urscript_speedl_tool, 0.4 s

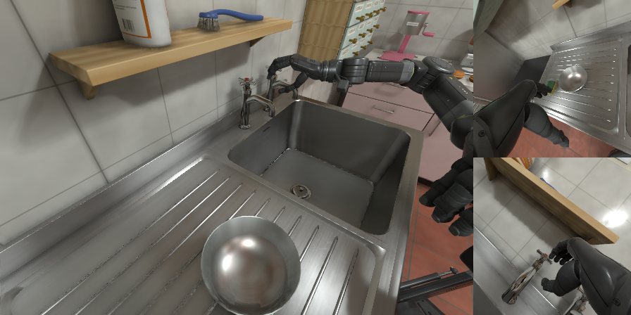R 134 261 688, -69 68 26, -67 -73 14, 44, tips 15 17 124, 21 76 125, 4 77 125, -13 77 122, -27 79 109. L 256 163 139, 0 100 0, 99 0 13, 96, tips 15 12 123, 21 -106 124, 4 -106 125, -13 -107 122, -28 -104 102. Camera 1347, 1 65 76, 100 -2 0

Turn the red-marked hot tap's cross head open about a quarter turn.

speedl(in_tool([0.003, 0.032, -0.008, -0.08, 0.05, -0.02]), a=5) # right
rq_move(138) # right
set_thumb([0.000, 0.000, 0.000]) # right
set_index([0.000, 0.000, 0.000]) # right
set_middle([0.000, 0.000, 0.000]) # right
set_ring([0.000, 0.000, 0.000]) # right
set_little([0.000, 0.000, 0.000]) # right
speedl(in_tool([0.000, 0.000, 0.000, 0.00, 0.00, 0.00]), a=5) # left
rq_move(0) # left
set_thumb([0.000, 0.000, 0.000]) # left
set_index([0.000, 0.000, 0.000]) # left
set_middle([0.000, 0.000, 0.000]) # left
set_ring([0.000, 0.000, 0.000]) # left
set_little([0.000, 0.000, 0.000]) # left
